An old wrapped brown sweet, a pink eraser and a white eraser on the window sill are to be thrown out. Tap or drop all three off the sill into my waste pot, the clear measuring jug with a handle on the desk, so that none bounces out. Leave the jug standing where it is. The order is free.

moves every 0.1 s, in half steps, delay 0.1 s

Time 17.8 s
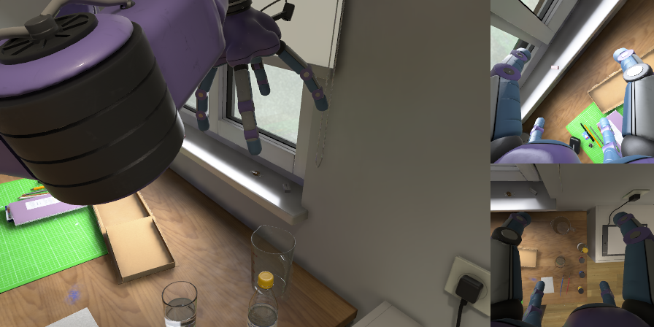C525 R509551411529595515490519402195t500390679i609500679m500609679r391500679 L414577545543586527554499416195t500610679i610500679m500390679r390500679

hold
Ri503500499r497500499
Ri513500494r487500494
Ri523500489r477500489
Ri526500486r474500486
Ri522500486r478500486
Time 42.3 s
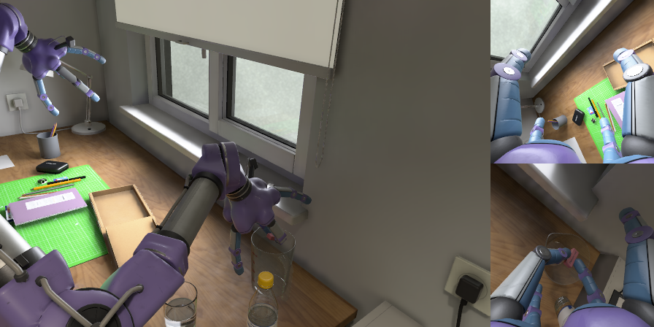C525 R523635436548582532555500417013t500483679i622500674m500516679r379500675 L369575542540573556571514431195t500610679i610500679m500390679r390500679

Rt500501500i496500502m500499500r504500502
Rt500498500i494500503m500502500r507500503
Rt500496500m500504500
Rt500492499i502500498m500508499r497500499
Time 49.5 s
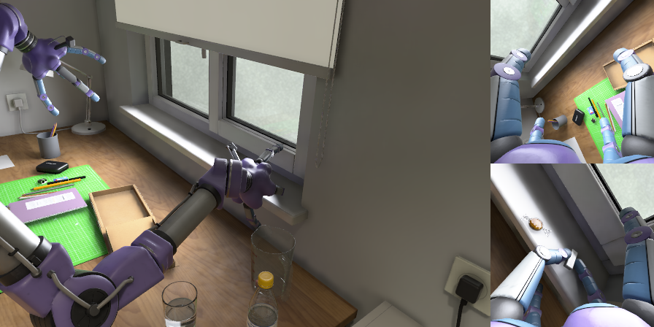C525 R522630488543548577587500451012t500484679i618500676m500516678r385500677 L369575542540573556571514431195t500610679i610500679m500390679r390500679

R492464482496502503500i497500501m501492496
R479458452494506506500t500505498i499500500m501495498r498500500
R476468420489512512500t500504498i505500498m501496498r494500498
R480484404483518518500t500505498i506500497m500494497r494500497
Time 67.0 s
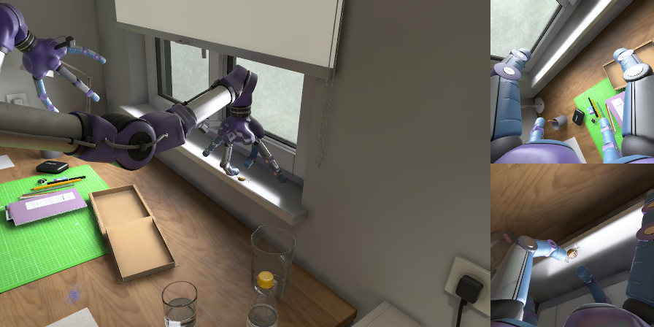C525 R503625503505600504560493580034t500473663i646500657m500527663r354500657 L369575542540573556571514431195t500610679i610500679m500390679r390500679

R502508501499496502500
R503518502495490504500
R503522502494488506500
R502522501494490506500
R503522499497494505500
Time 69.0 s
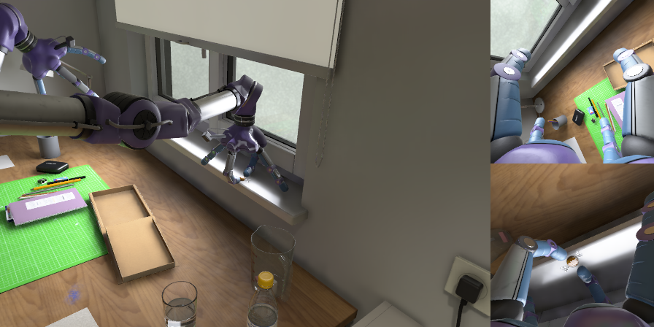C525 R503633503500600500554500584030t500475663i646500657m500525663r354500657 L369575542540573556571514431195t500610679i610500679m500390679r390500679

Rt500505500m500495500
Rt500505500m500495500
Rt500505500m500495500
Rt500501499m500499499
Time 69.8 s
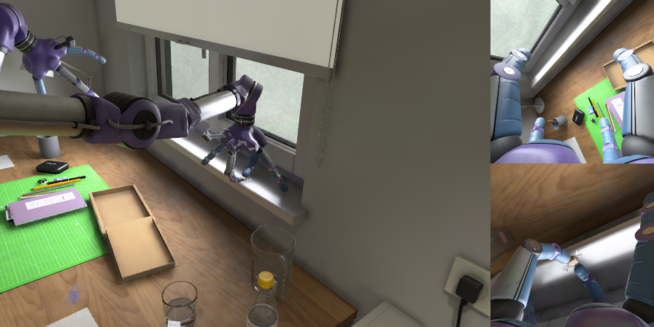C525 R503633503500600500554500584017t500482662i643500661m500518662r357500660 L369575542540573556571514431195t500610679i610500679m500390679r390500679

Ri492500506m500496498r508500506
Ri492500506r508500506
Ri492500505r508500505
Ri492500505r508500505
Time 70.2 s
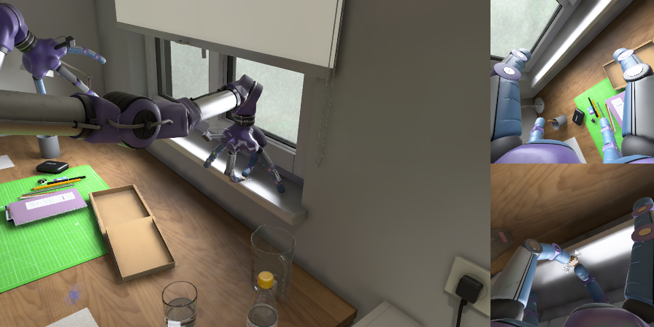C525 R503633503500600500554500584017t500482662i633500668m500518662r366500667 L369575542540573556571514431195t500610679i610500679m500390679r390500679

Ri493500504r508500505
Ri492500504m499496498r508500505
hold
hold
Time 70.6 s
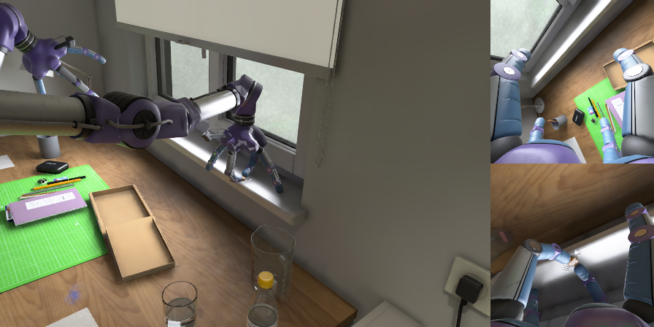C525 R503632503501600500554500584017t500482662i624500673m500518662r371500670 L369575542540573556571514431195t500610679i610500679m500390679r390500679

Rt500501499i501500500m500498499r503500502
R497502501t500500499i503500499m501500500r499500499
Rt500498500m500502500
Rt500495500m500505500
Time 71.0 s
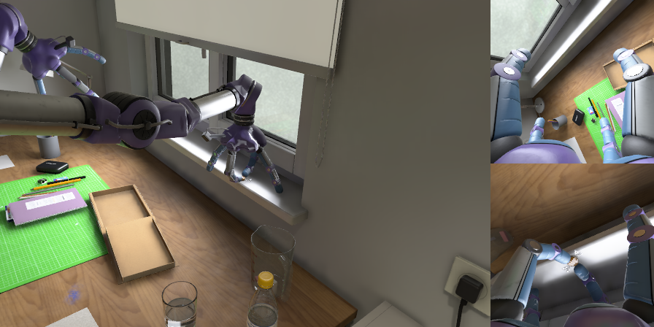C525 R503632504501600500554500584017t500481662i625500673m501518662r370500669 L369575542540573556571514431195t500610679i610500679m500390679r390500679

R500506500501500503500t500494501i506500496m500507500r496500498
R500508500i513500491r490500493
R500510500t500497500i516500489r489500492
R501510498t500499500i513500491r487500490
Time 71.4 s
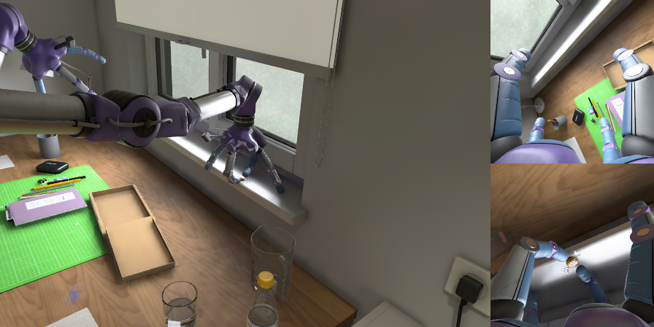C525 R503634504500600500554500584029t500476663i635500666m501525662r361500663 L369575542540573556571514431195t500610679i610500679m500390679r390500679

Ri509500493r490500491
Rt500499501i505500495m499501501r495500496
Ri504500497r501500500
Rm499501502r500500499
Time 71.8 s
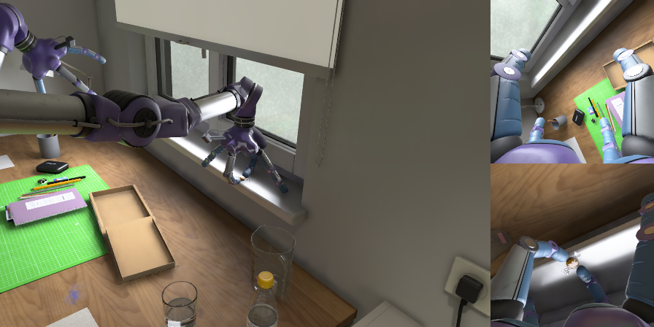C525 R503634504500600500554500584029t500475662i644500659m501525662r354500657 L369575542540573556571514431195t500610679i610500679m500390679r390500679

Rr501500500
Rt500504501m499497501r499500500
Rm499496501
hold
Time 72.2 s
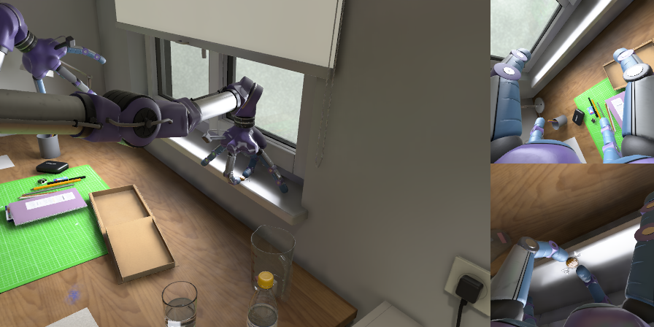C525 R503634504500600500554500584024t500478662i646500658m500522662r353500657 L369575542540573556571514431195t500610679i610500679m500390679r390500679

Rt500504501m500496501
Rt500504501m500496501
Rt500500499m500499500
Rt500501498i497500502m500496497r503500503
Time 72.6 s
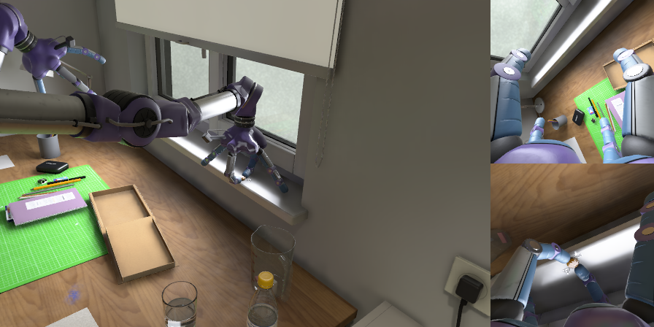C525 R503633504500600500554500584019t500481663i646500658m500520663r354500657 L369575542540573556571514431195t500610679i610500679m500390679r390500679

Ri493500506m500496496r507500506
Rt500503498i492500506m500495497r507500506
Rt500503499i492500506m500496498r508500507
Ri492500506r508500506
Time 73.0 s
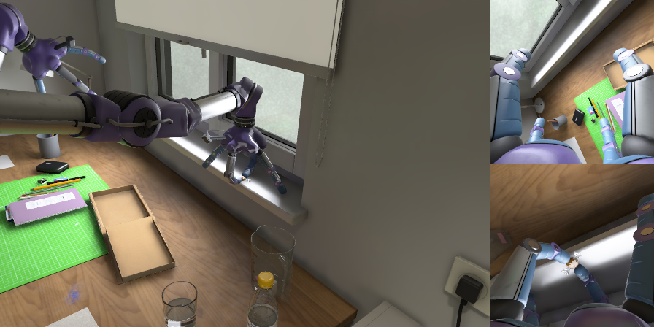C525 R503634504500600500554500584019t500481662i638500664m500519662r359500662 L369575542540573556571514431195t500610679i610500679m500390679r390500679

Ri492500505r508500506
Ri492500505r508500506
Ri492500505r508500506
Ri492500504
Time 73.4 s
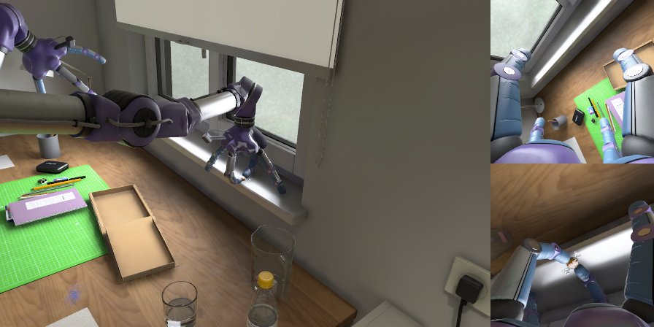C525 R503634503501600500554500584019t500481662i629500670m500519662r362500665 L369575542540573556571514431195t500610679i610500679m500390679r390500679

Ri493500504
hold
hold
R497502501
R497498501
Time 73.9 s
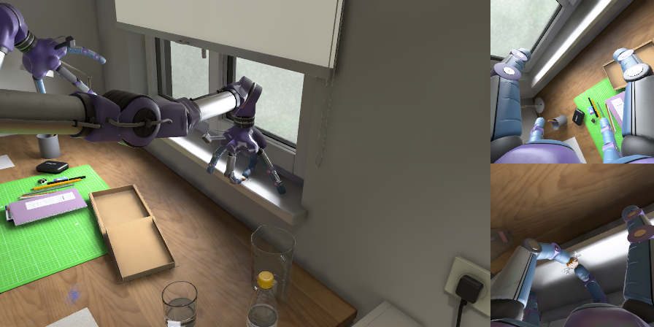C525 R503634503501600499554500584019t500481662i622500674m500519662r363500665 L369575542540573556571514431195t500610679i610500679m500390679r390500679

R497494501
R499490502
R500486500
R500482500
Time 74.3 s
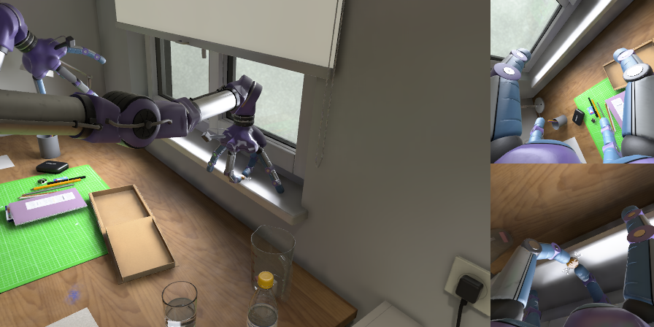C525 R503632504500600500554500584019t500481662i622500674m500519662r368500669 L369575542540573556571514431195t500610679i610500679m500390679r390500679

R500486500
hold
hold
hold
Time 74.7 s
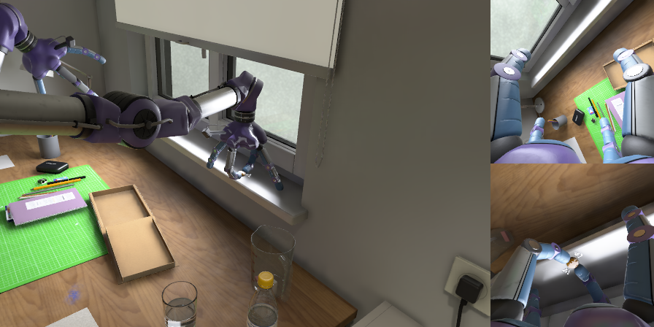C525 R503630504500600500554500584019t500481662i622500674m500519662r369500670 L369575542540573556571514431195t500610679i610500679m500390679r390500679

R494496485497496494500
R491494470492492486500
R495498456494494485500
R505498446501500487500
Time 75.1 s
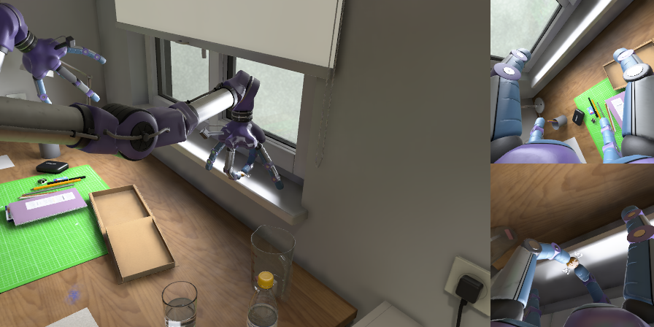C525 R502629501504600498551500586019t500481662i622500674m500519662r369500670 L369575542540573556571514431195t500610679i610500679m500390679r390500679

R518500430507506488500
R536502415514510492500
R549506404517512494500
R551506396517510494500
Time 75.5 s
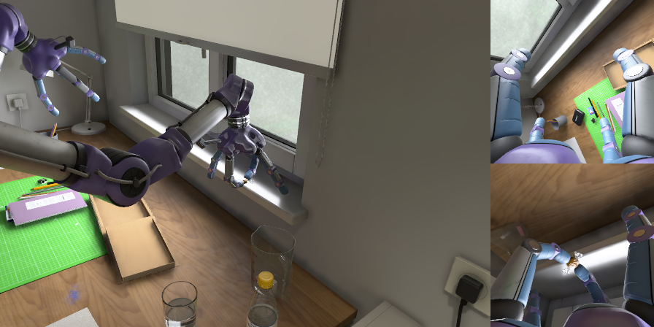C525 R506629487513599503553491584019t500481662i622500674m500519662r369500670 L369575542540573556571514431195t500610679i610500679m500390679r390500679

R545502394516508493500
R543498394511506492500
R541500393511506492500
R537502392512506495500
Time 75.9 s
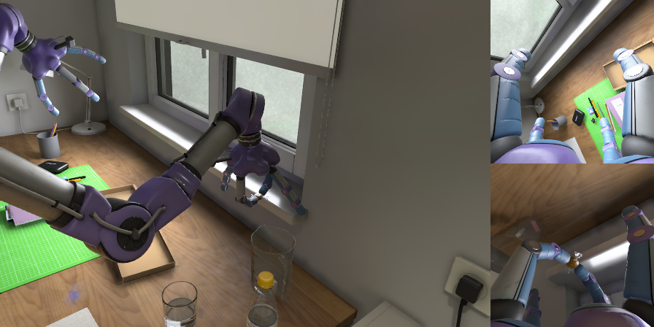C525 R517629463520597514558477578019t500481662i622500674m500519662r369500670 L369575542540573556571514431195t500610679i610500679m500390679r390500679

R530512396511506497500
R524524403507508499500
R516534422504506500500
R510532444503504499500
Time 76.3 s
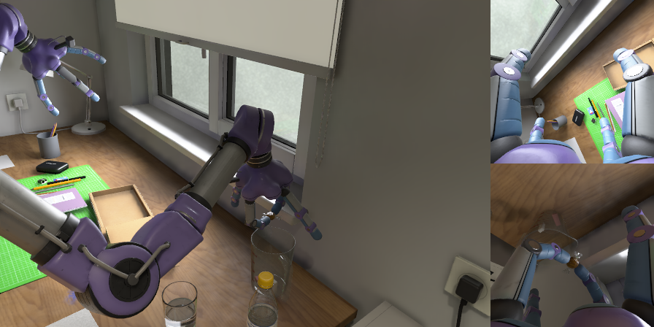C525 R523633443523595519561470573019t500481662i622500674m500519662r369500670 L369575542540573556571514431195t500610679i610500679m500390679r390500679

R505524466502504501500
hold
R500504496500500500500
hold
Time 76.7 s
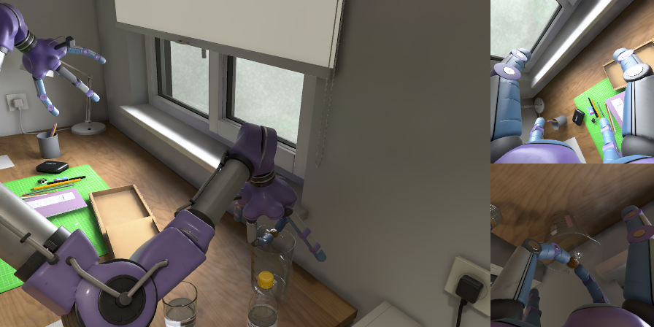C525 R524637437524595520563470572019t500481662i622500674m500519662r369500670 L369575542540573556571514431195t500610679i610500679m500390679r390500679

hold
R501498503m500497498
R501496503t500501499m500499499
Rt500499500m500501500
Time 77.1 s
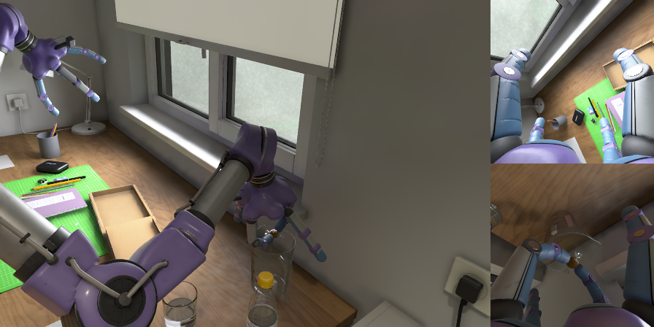C525 R524636437524595520562469572019t500481662i622500674m500520662r369500670 L369575542540573556571514431195t500610679i610500679m500390679r390500679

R498496499
R496484500t500497500m500503500
R493466501t500495500m500505500
R490442490503500495500t500490500i512500493m500510500r493500495
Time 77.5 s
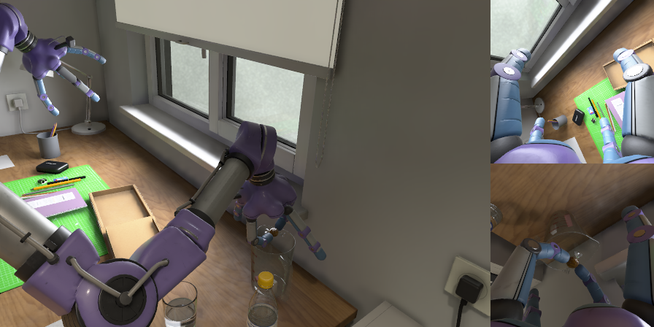C525 R524634437524595520562469572023t500479662i622500674m500522662r369500670 L369575542540573556571514431195t500610679i610500679m500390679r390500679

R484428475508500490500i518500489r490500492
R472430468509500489500i519500487r488500490
R459440471507500492500i513500490r492500493
R448448469502500492500i508500494r492500493
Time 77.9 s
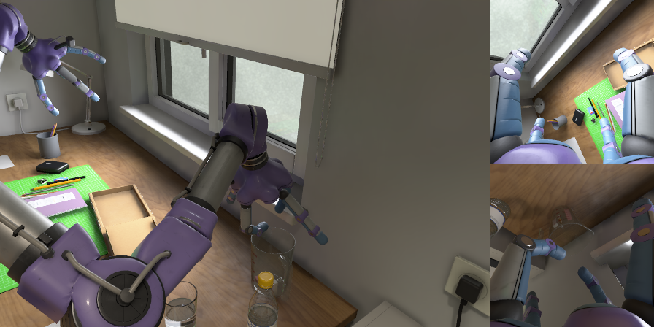C525 R519620433531592524560462570041t500469663i639500663m500531662r362500665 L369575542540573556571514431195t500610679i610500679m500390679r390500679

R439450462496502491500i505500496
R439456462491506491500
R453464465490508490500
R473474471491508491500r495500496
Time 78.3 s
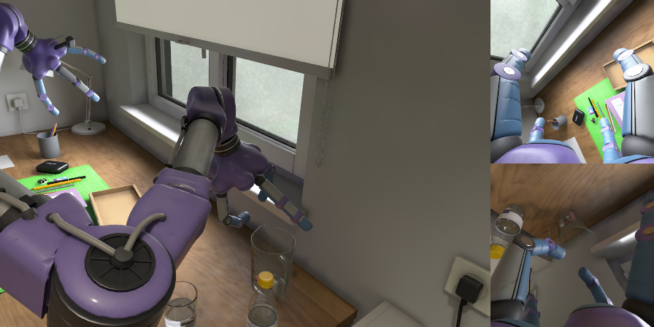C525 R508610425538590520559459570042t500469663i645500658m500531662r358500661 L369575542540573556571514431195t500610679i610500679m500390679r390500679

R488486484
hold
hold
hold
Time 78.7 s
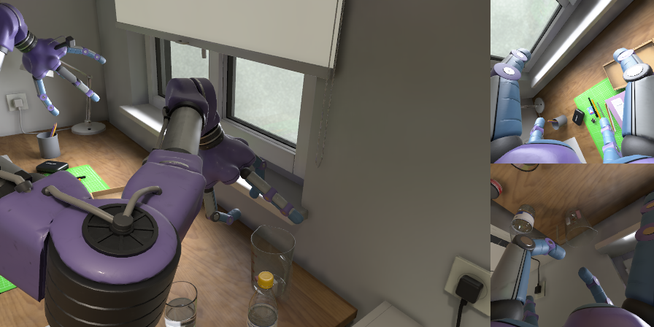C525 R506608422542589517560459569042t500469663i645500658m500531662r354500658 L369575542540573556571514431195t500610679i610500679m500390679r390500679

hold
hold
hold
hold
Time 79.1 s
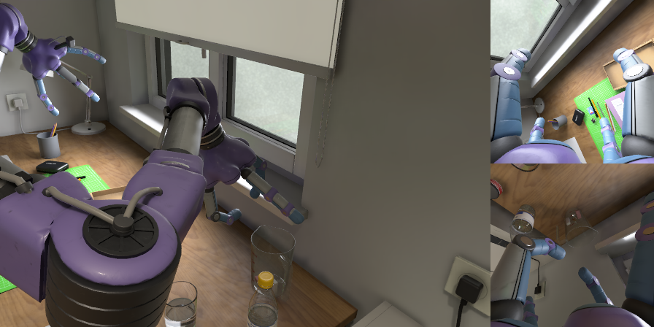C525 R506608422542589517560459569042t500469663i645500658m500531662r354500657 L369575542540573556571514431195t500610679i610500679m500390679r390500679

hold
hold
hold
hold
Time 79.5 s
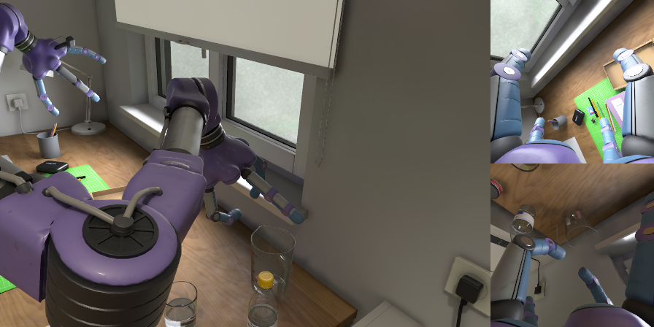C525 R506608422542589517560459569042t500469663i645500658m500531662r354500657 L369575542540573556571514431195t500610679i610500679m500390679r390500679

done
